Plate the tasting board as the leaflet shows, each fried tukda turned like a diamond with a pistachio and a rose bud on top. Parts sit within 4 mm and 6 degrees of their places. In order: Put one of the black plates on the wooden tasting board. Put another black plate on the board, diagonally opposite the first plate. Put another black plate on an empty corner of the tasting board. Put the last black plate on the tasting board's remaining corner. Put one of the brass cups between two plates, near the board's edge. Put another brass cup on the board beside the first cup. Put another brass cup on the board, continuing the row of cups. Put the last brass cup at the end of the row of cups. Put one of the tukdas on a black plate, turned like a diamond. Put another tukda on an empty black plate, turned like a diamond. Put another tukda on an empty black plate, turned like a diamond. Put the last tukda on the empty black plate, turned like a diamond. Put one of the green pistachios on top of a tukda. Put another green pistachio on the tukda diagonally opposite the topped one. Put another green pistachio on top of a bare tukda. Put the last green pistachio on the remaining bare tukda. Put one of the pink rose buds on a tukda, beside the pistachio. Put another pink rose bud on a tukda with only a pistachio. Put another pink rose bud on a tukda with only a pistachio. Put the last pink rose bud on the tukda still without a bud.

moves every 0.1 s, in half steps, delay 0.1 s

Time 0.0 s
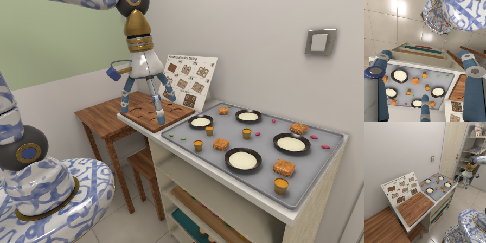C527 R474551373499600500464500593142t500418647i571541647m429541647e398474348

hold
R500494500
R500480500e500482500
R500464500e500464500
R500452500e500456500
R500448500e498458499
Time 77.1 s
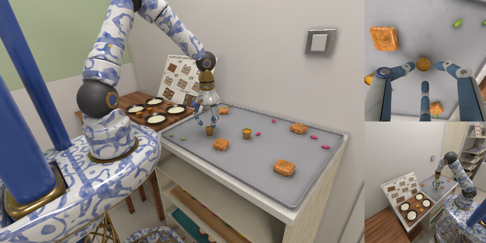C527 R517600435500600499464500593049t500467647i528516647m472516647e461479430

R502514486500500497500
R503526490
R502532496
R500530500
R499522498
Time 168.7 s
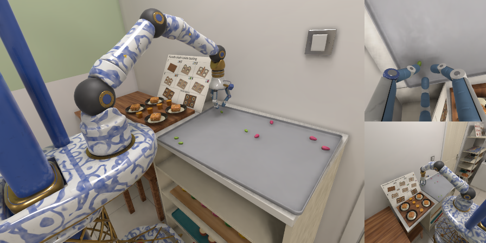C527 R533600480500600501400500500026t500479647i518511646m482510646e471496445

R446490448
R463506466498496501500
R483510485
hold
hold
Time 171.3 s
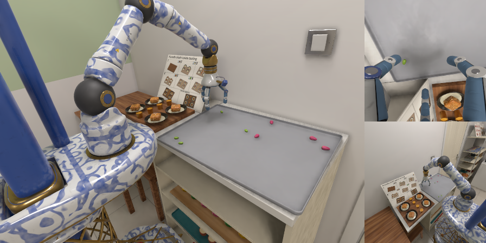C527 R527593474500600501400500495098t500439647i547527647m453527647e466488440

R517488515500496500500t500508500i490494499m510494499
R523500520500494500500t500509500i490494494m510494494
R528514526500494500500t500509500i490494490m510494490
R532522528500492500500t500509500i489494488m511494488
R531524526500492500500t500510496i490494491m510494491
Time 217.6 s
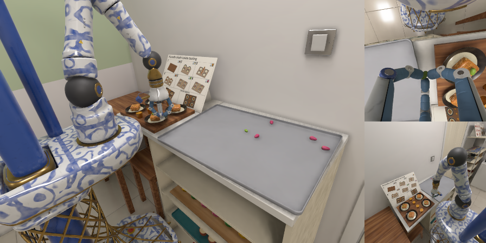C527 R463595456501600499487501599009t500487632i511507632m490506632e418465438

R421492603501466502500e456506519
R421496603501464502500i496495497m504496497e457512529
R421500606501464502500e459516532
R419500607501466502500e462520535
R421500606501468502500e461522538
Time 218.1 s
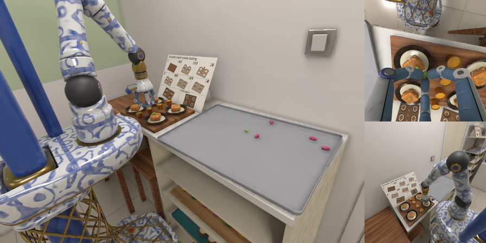C527 R442593483501600499458502591009t500487632i511507632m490505632e407469445

R419504604501470502500e464526541
R421508603501474502500e463532544
R428514595502480503500e468536546
R436520581502484503500
R456524558503488500500
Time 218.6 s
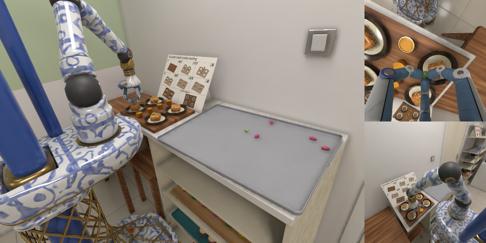C527 R423595509501600498438502579009t500487632i511507632m490505632e397477457

R473526537
R488516517
hold
R500500500501498502500
hold
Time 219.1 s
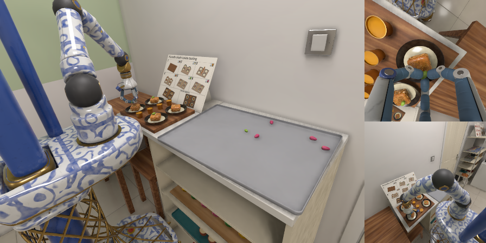C527 R418599515501600499435501576009t500487632i511506632m490505632e395481460

hold
R503508500501504502500t500503499i497496497m504497497
R503514500500506503500t500502499i498496498m503498498
R501516502i499497498m502498498
R500514500m501499499
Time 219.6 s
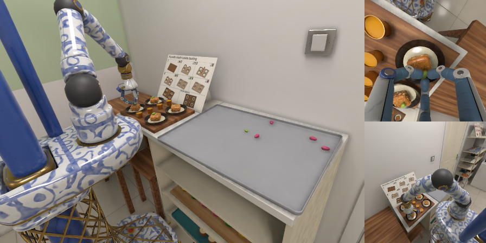C527 R418601516500600499437500577009t500486632i511506632m490505632e396482462

R500510500t500501500i499498499
R500508500i499499499
hold
Rm500499499
hold
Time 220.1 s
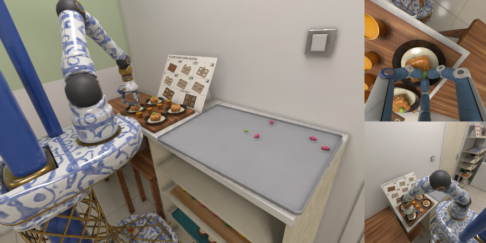C527 R418604516500600499437500577010t500486632i512506632m489506632e396483463

hold
Rt500501500i500499500m500499500
Rt500500499i500499500m501500500
Rt500499500i501500500m499501500
Rt500498500i502501500
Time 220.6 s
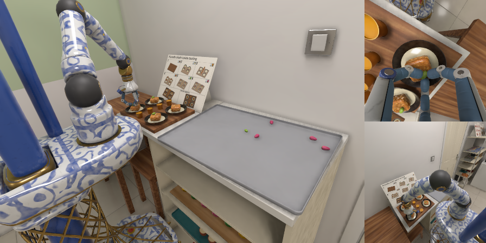C527 R418604516500600499437500577011t500486632i512506632m489506632e396483463

Rt500497500i503502500m497501500
Rt500497500i503502500m497502500
Rt500496500i504503500m494503500
hold
Rm497502501
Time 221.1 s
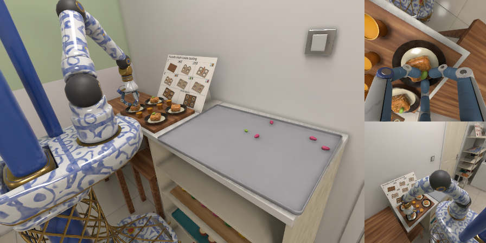C527 R418604516500600499437500577021t500481633i516509632m485508632e396483463

Rt500499500
hold
Ri501500500
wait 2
R502486499t500499500i501501500m499501500
R506472495500502500500
R529464482500506500500
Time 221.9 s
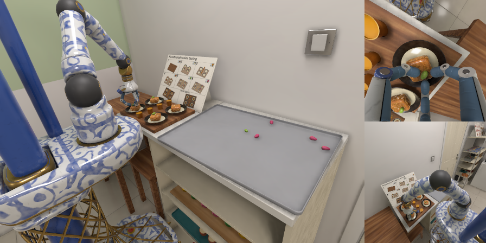C527 R418602515500600499437500578025t500479632i518510632m482510633e397481461

R556464468500512500500
R585472453500522500500e530474476
R607480439499530498500e535478480
R615490432499536498500e543484487
R619496431500542500500e548490493
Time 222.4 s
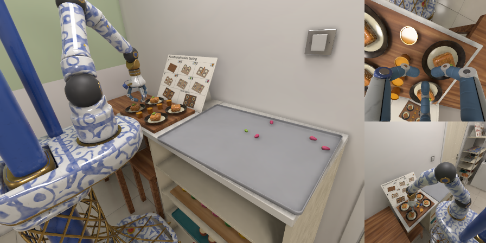C527 R438595504500600500452500588027t500479633i519511633m482511633e406475456

R618498433500546500500e546496500
R616500431499550498500
R616500431499552498500
R615500432499556498500
R618500433499558498500e552518518
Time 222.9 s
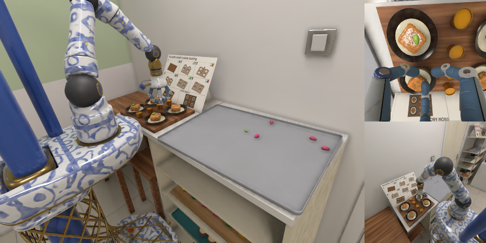C527 R468594486499600500495500600027t500479633i519511633m482511633e420475456

R615500432499560498500e555524521
R618498433499560498500e563528519
R618498433500560500500e569530517
R616500431502558499500e572536514
R615500432500558497500
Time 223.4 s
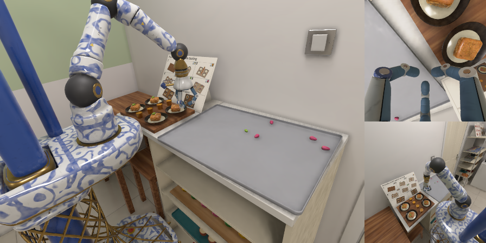C527 R499594468499600500548500588027t500479633i519511633m482511633e438483461

R616498431499556498500
R616500431500554497500
R616504431500552497500
R615508432502548499500e589562483
R615518432502542499500
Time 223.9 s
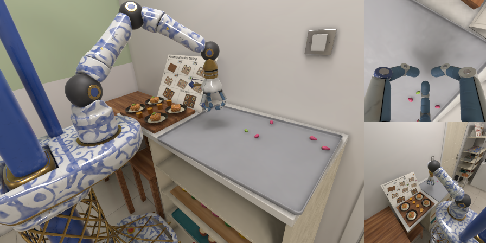C527 R530595450499600500585501553027t500479633i519511633m482511633e461497459

R610530436500538497500
R598544443500532497500
R581554454500524497500
R552552472500514497500
R524542489502508496500
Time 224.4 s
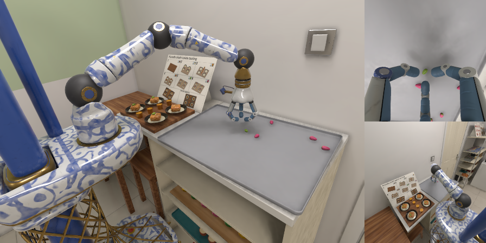C527 R555605435499600499596501526027t500479633i519511633m482511633e482516449

R509524498
hold
hold
hold
R496508495500506500500
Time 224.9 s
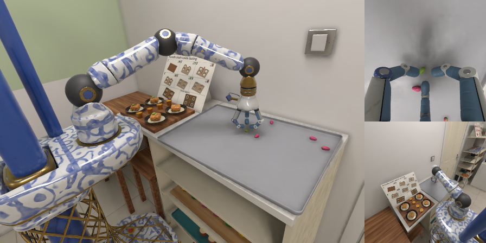C527 R557610434500600500597499524027t500479633i519511633m482511633e482518448

R496516488498510501500e502514506
R497520490498508501500
R500520497500504500500
R500516500
R500510500
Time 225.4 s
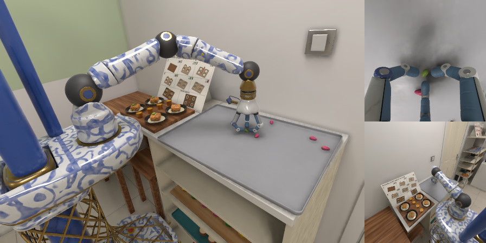C527 R557614433500600500598500519027t500479633i519511633m482511633e483521449

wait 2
R500500500
hold
Rt500503500i498499500m503498500
Rt500505500i496497500m505497500
Rt500505500
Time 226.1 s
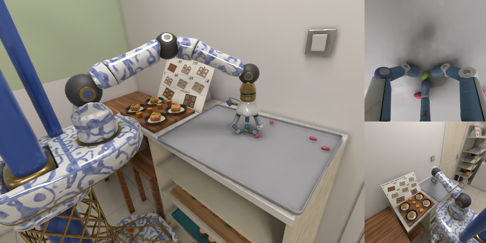C527 R557615433500600500598500519022t500481633i517510633m484509633e483521449

Rt500504500i496497500m505497500
Rt500504500i496498500m505497500
Rt500504500i496498500m505497500
Rt500504500i495498500m505497500
Rt500500499i498499499m502499498
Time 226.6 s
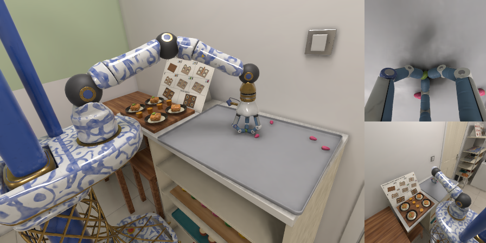C527 R557615433500600500598500519011t500487633i512507633m489506634e483521449

Rt500502498i496498497m504497496
Rt500503496i494497494m506496494
Rt500504497i495497496m505497496
Rt500505498i495496497
Rm505497497
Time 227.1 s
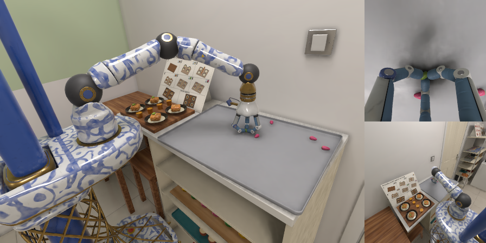C527 R557615433500600500598500519009t500487632i511507632m491506632e483521449

Rt500504498
Ri496496497m505496497
hold
R500496500
R500492500
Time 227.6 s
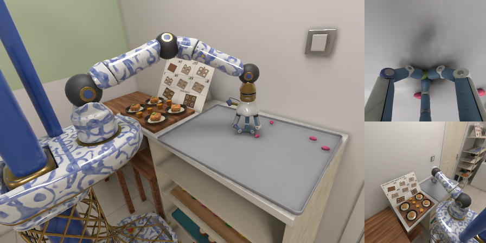C527 R557615433500600500598500519008t500487632i511506632m491506632e483521449

R500486500
R500480500500498500500
R494470502500494500500
R486460508500490500500
R467448526500478500500
